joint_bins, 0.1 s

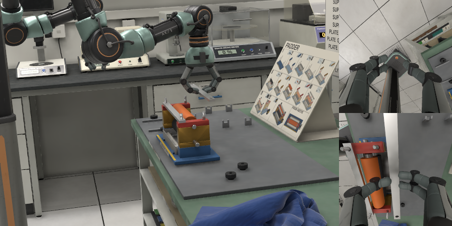R joints 9 8 96 8 -105 19, 466 -284 985, 1 -1 -100, 95 -31 1, 12, tips 0 -16 129, 12 13 130, -12 13 130. L joints -6 27 115 28 -107 138, 380 333 1017, 0 0 -100, 59 -81 0, 32, tips 0 25 146, 12 -24 147, -12 -24 147. Torso joints 924. Base. Camera -440 -1730 1332, 47 85 -23, 87 -49 -5

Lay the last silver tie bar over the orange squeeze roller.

127 127 128 127 128 128 1 128 128 128 128 128 128 128 128 128 128 128 128 128 128 128 65 128 128 128 128 128 128 128 128 128 128 128 128 128
